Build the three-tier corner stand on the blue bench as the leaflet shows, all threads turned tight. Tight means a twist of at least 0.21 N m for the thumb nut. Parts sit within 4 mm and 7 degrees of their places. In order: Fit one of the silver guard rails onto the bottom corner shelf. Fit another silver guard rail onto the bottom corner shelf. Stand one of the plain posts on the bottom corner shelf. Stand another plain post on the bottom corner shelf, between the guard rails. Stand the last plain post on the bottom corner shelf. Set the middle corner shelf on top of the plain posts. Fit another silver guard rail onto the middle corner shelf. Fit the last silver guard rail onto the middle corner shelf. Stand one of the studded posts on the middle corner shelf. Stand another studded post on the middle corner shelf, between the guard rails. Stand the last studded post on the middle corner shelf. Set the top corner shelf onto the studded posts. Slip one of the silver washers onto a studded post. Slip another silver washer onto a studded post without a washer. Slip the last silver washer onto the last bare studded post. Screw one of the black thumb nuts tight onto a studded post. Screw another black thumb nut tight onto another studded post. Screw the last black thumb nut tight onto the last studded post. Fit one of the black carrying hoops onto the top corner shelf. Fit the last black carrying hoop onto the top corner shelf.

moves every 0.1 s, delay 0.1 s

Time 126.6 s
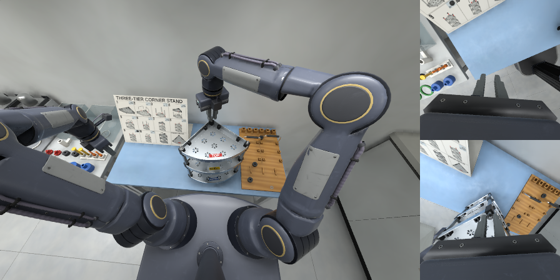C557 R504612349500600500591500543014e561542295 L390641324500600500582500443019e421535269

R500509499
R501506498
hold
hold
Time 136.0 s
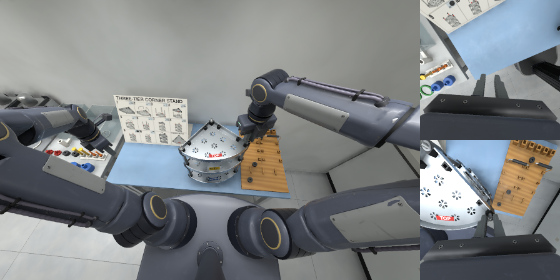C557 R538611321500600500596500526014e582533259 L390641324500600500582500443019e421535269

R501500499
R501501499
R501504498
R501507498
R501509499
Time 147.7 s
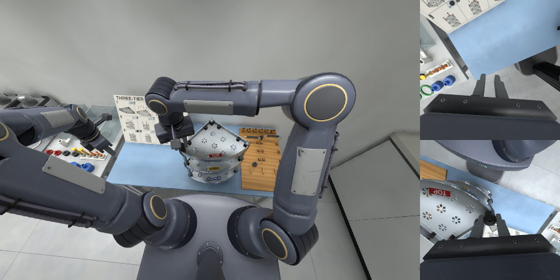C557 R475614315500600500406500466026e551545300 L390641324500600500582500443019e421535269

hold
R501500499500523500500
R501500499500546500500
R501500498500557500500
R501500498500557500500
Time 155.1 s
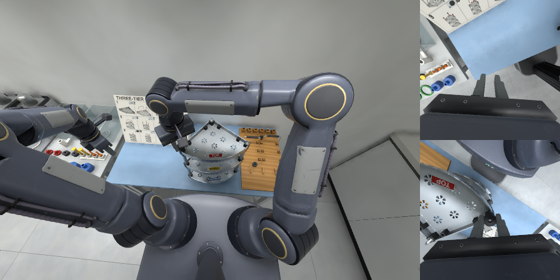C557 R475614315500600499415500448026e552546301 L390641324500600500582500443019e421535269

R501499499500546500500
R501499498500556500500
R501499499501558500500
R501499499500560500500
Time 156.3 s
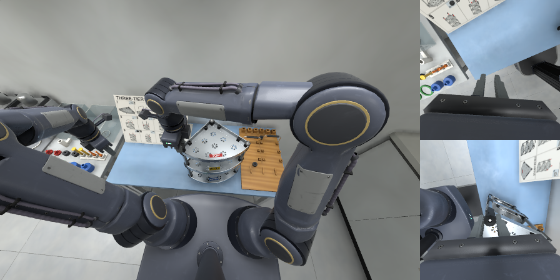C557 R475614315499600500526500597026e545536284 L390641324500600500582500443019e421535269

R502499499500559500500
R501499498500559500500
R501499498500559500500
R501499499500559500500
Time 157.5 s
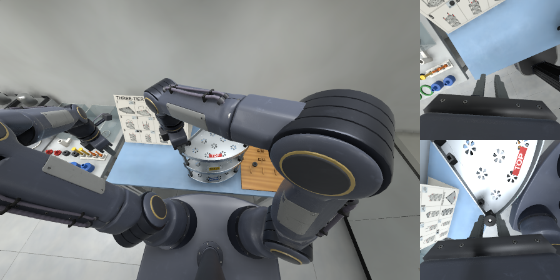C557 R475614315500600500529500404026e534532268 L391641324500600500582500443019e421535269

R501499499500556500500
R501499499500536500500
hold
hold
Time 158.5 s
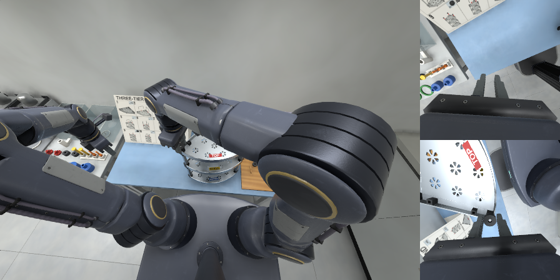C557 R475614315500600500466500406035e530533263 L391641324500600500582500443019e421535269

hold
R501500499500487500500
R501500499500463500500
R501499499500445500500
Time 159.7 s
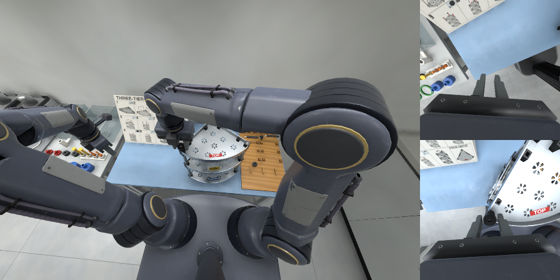C557 R475614315500600500600500500035e539533275 L390641324500600500582500443019e421535269

R501499499500439500500
R501500499500438500500
R501500499500438500500
R501500499500438500500
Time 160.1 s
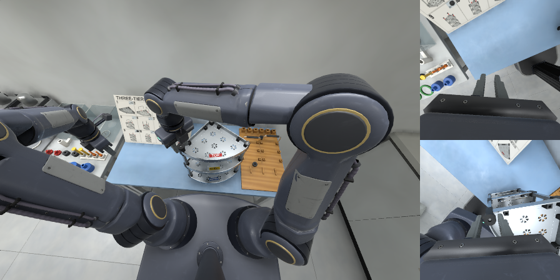C557 R475614315500600500562500579035e543535281 L390641324500600500582500443019e421535269

R501499498500440500500
R501499498500438500500
R501499499500439500500
R501499499500438500500
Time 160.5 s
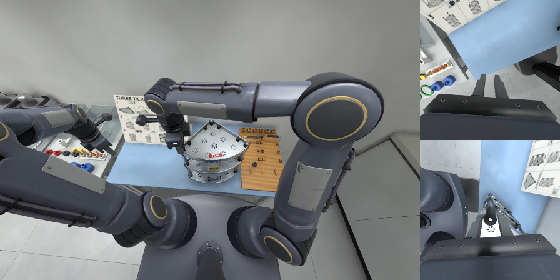C557 R475614315500600500478500598035e546537286 L390641324500600500582500443019e421535269

R501500499500438500500
R501500499500438500500
R501500499500438500500
R500499499500438501500
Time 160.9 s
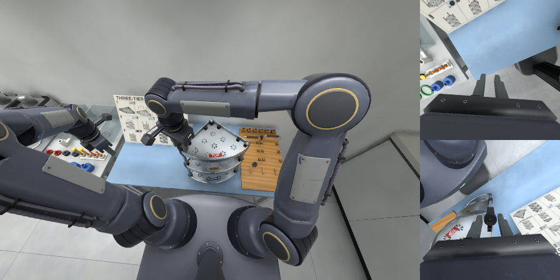C557 R475614315500600500410501543035e549540293 L390641324500600500582500443019e421535269

R501499499500439501500
R501499498500450500500
R501500498500467500500
R501500499500483500465
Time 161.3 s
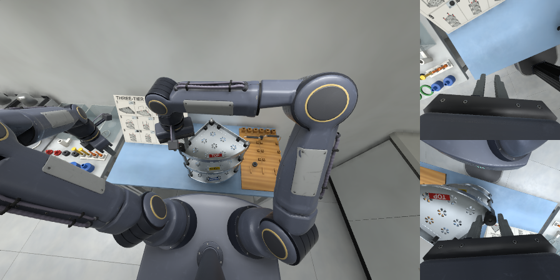C557 R475614315500600500406500467035e551544299 L390641324500600500582500443019e421535269

R501500499500494500500
hold
hold
hold
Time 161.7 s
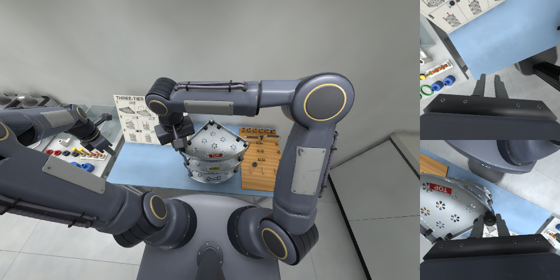C557 R475614315500600499409500458026e551545300 L390641324500600500582500443019e421535269

hold
R501499499500513500500
R501499499500535500500
R501499498501551500500
R501499498501557500500
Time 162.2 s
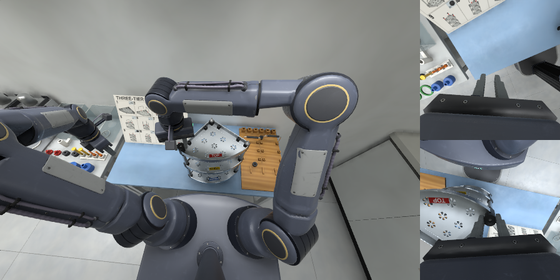C557 R475614315500600499401500489026e551544298 L390641324500600500582500443019e421535269

R501499499500559500500
R501499499500558500500
R501499499500558500500
R501499499500559500500
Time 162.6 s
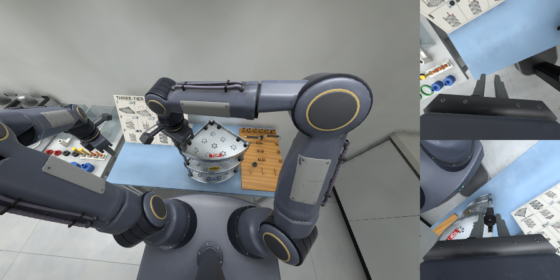C557 R475614315500600499426500568026e548540292 L390641324500600500582500443019e421535269

R501499499501557500500
R501499499500557500500
R502499499500557500500
R502499499500558500500
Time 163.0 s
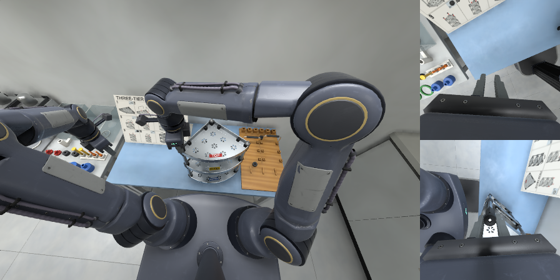C557 R475614315499600500501500600026e546537286 L390641324500600500582500443019e421535269

R501499498500558500500
R501499499500559499500
R501499499500558499500
R501499499500557500500
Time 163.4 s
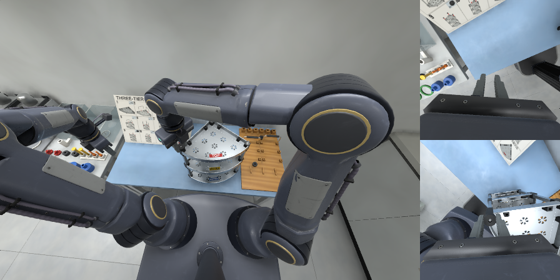C557 R475614315500600500576500565026e543535280 L390641324500600500582500443019e421535269

R501499499500558500500
R501499499500558500500
R501499498500558500500
R502499498500557500500
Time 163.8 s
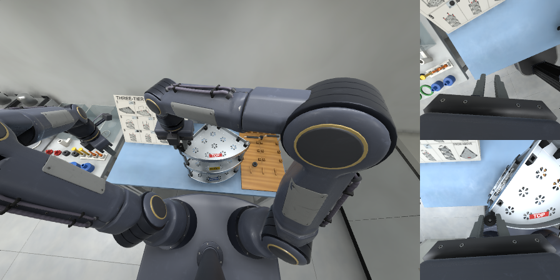C557 R475614315500600500599500486026e539533275 L391641324500600500582500443019e421535269

R502499499500558500500
R501499499500558500500
R500499499500557500500
R501499498500558500500
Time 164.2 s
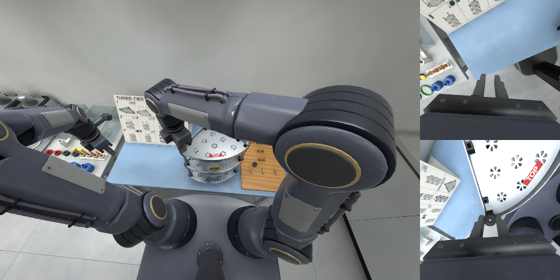C557 R475614315500600500556500417026e535532270 L391641324500600500582500443019e421535269

R501499498500557500500
R501499499500559500500
R501499499500546500500
R501499499500523500500
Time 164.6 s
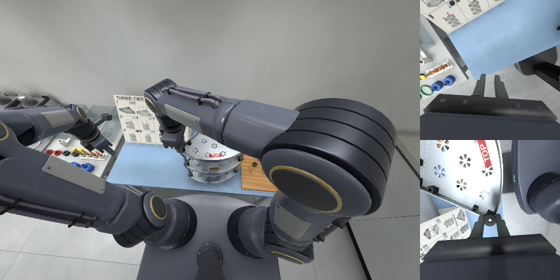C557 R475614315500600500477500403026e531532265 L391641324500600500582500443019e421535269

hold
hold
R501499499500500500510
R501499499500500500509
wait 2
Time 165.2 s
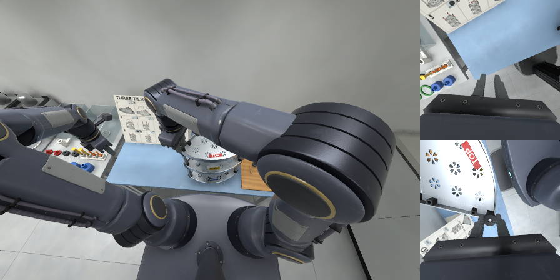C557 R475614315500600500466500406026e529533263 L391641324500600500582500443019e421535269

hold
hold
R501500498500496500500
R501500498500477500500
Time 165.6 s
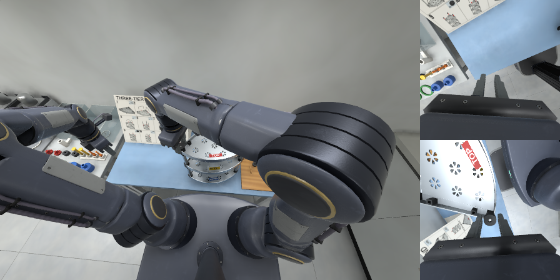C557 R475614315500600500466500406035e529533263 L391641324500600500582500443019e421535269

R501499499500456500500
R501499499500445500500
R501499499500444500500
R501499499500444501500
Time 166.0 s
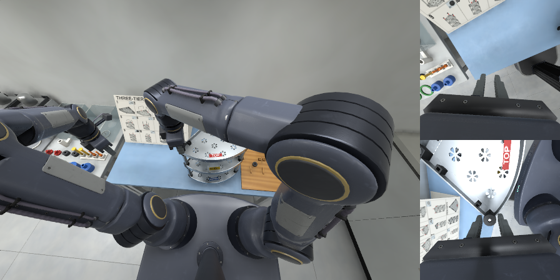C557 R475614315501600500528500404035e532532267 L391641324500600500582500443019e421535269

R501499499500443501500
R501500499500442500500
R501500499500443500500
R501499499500444500500
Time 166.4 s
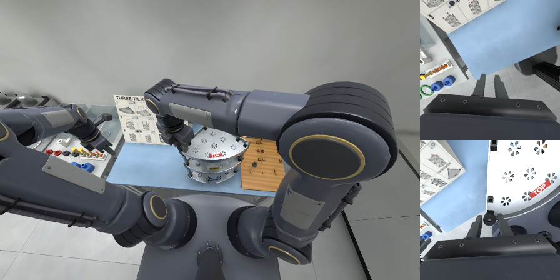C557 R475614315500600500590500457035e537533272 L390641324500600500582500443019e421535269

R501499499500444500500
R501499499500444500500
R501500499500444500500
R501500498500443500500
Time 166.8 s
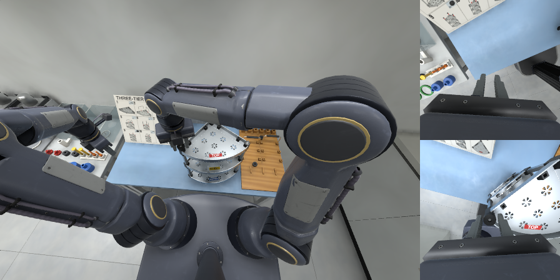C557 R475614315500600500593500536035e541534277 L390641324500600500582500443019e421535269

R501499498500443500500
R501499499500442500500
R501499499500442500500
R501500499500444500500
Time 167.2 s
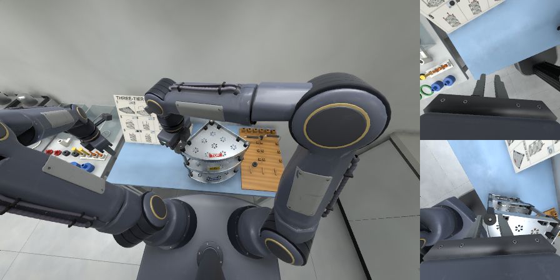C557 R475614315500600500535500594035e544535283 L390641324500600500582500443019e421535269

R501500499500444500500
R501499499501443500500
R501499499501443500500
R501500499500444500500
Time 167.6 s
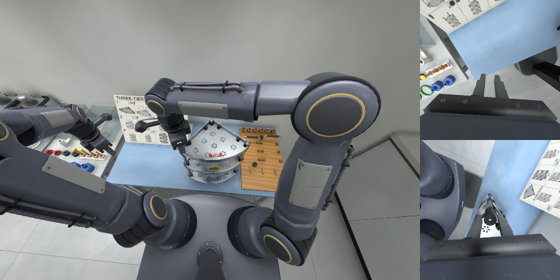C557 R475614315500600500454500589035e547538288 L390641324500600500582500443019e421535269

R501500499500444500500
R501499499500442500500
R501499498500443500500
R500499499500443500500
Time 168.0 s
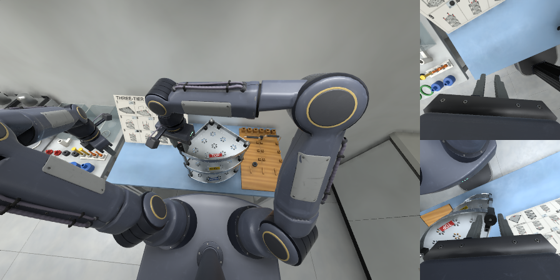C557 R475614315500600500404500527035e549541294 L390641324500600500582500443019e421535269

R501500499500446500500
R501500499500460500500
R501500499500476500465
R501499498500490500500
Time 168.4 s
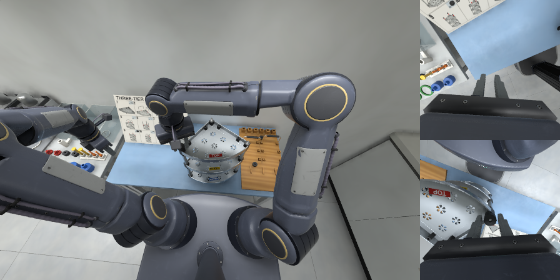C557 R475614315500600500408500462035e551545299 L390641324500600500582500443019e421535269

hold
hold
R501500499500500500500
hold
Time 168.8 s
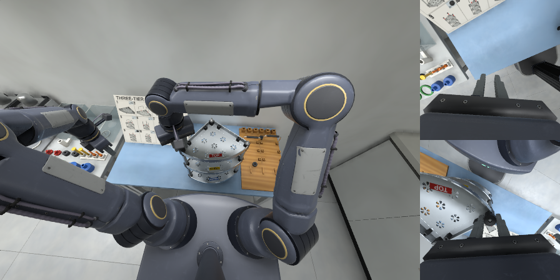C557 R475614315500600500410500457026e551545300 L390641324500600500582500443019e421535269

R501500499500504500500
R501500499500523500500
R501500499500544500500
R501500499500556500500
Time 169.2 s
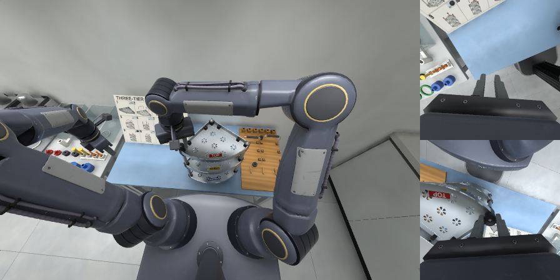C557 R475614315500600499403500478026e551545299 L390641324500600500582500443019e421535269

R501500499501558500500
R501500499501558500500
R501500499500558500500
R502500499500557500500
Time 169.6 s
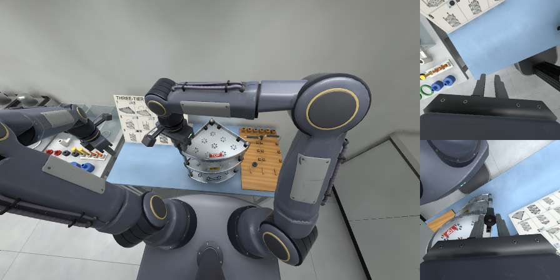C557 R475614315500600500418500558026e549540293 L390641324500600500582500443019e421535269

R501500499500558500500
R501500499500557500500
R501500499500558500500
R501500498500558500500
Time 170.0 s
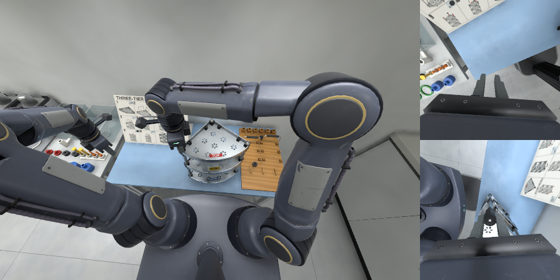C557 R475614315500600500490500599026e546537287 L390641324500600500582500443019e421535269

R501500498500556500500
R501500499500557500500
R501500499500559500500
R501500499500558500500
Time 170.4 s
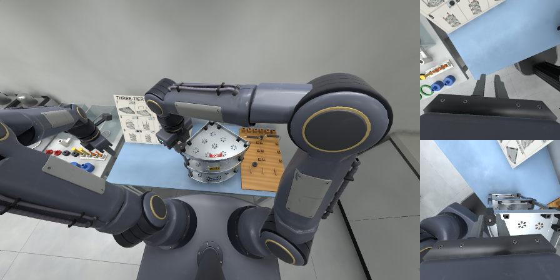C557 R475614315500600500567500575026e543535281 L390641324500600500582500443019e421535269

R501500499500558500500
R501500499500557500500
R501500498500557500500
R501500498500557500500
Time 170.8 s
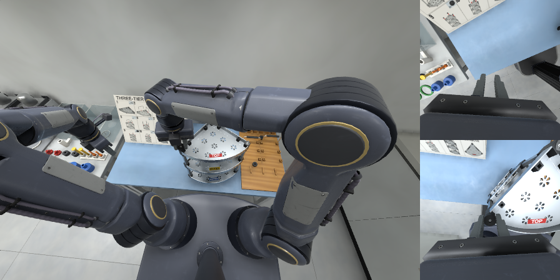C557 R475614315500600500600500499026e540533276 L390641324500600500582500443019e421535269

R501500499500557500500
R501500499500558500500
R501500499500557500500
R501500498500558500500
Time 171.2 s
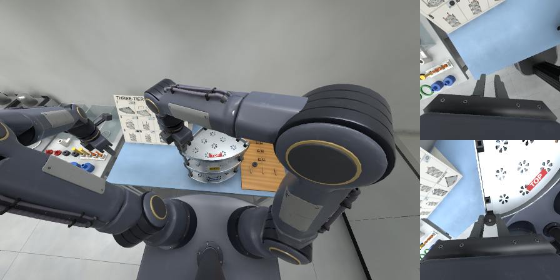C557 R475614315500600500566500425026e536533271 L390641324500600500582500443019e421535269

R501500499500557500500
R501500499500557500500
R501500499500553500500
hold
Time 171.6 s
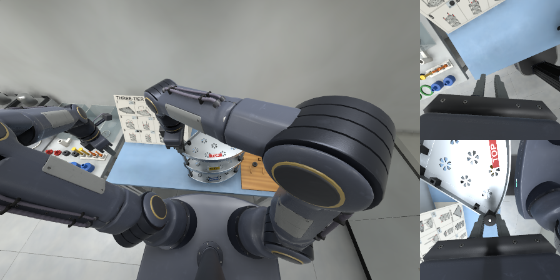C557 R475614315500600500489500401026e531532265 L390641324500600500582500443019e421535269

R501500498500503500500
hold
R501500499500497500500
hold
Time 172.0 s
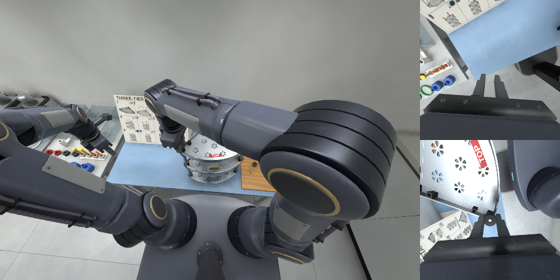C557 R475614315500600500477500403026e530532264 L391641324500600500582500443019e421535269

hold
R501500499500500500510
R501500499500500500509
hold
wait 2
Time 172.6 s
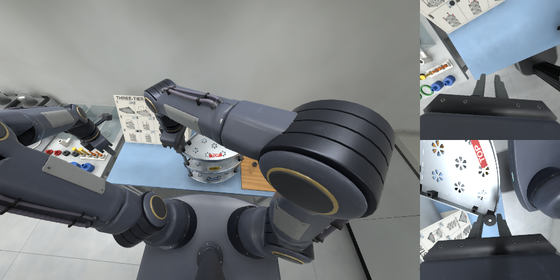C557 R475614315501600500478500402035e530533264 L391641324500600500582500443019e421535269

hold
R501499499500496500500
R501499499500476500500
R501499499500456501500
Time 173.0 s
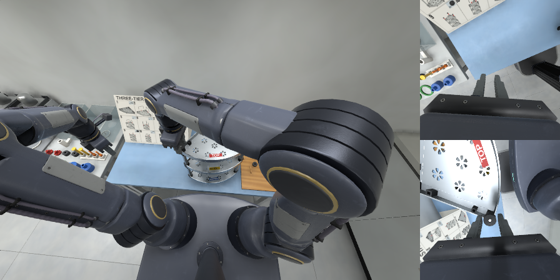C557 R475614315501600500483500401035e530533264 L391641324500600500582500443019e421535269

R501499499500444501500
R501499499500443500500
R501499499500443500500
R501500499500442500500
